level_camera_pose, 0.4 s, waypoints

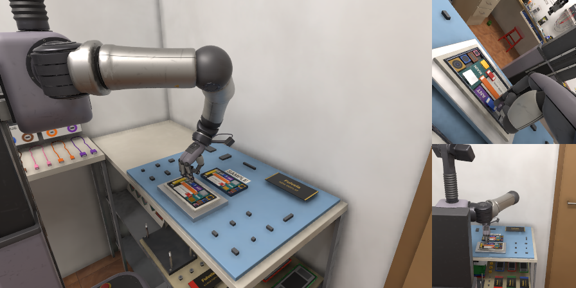R -82 431 711, -1 100 0, -74 -1 -67, 0, tips 18 37 67, 14 40 105, 5 36 62, -8 34 55. Base. Camera 486, -1 40 92, 100 2 0
R479608428499600500426499433000t500500500i500500500m500500500r500500500 B500500500

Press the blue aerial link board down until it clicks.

R480609428499600500427499432000t501500500 B499500500
